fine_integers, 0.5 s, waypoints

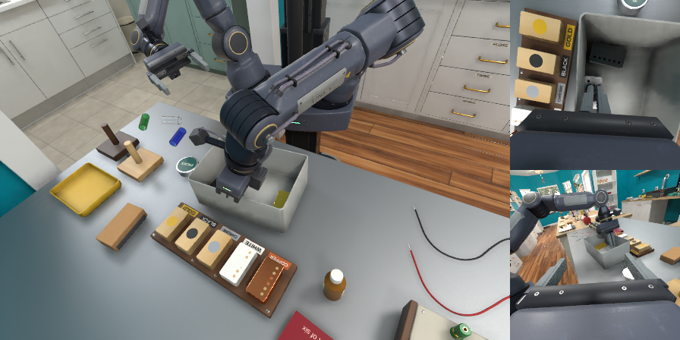R 383 -167 177, 48 86 -15, 86 -50 -10, 110. L 604 60 48, -2 -27 -96, -100 6 0, 6. Camera 889 276 502, -59 -34 -74, -38 92 -12
38337,-16666,17691,-17402,-9001,-14016,11000,60361,5969,4752,20015,-21314,2794,589

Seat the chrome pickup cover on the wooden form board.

38314,-16684,17694,-17398,-9009,-14029,11000,59455,6059,3347,20028,-21319,2811,794
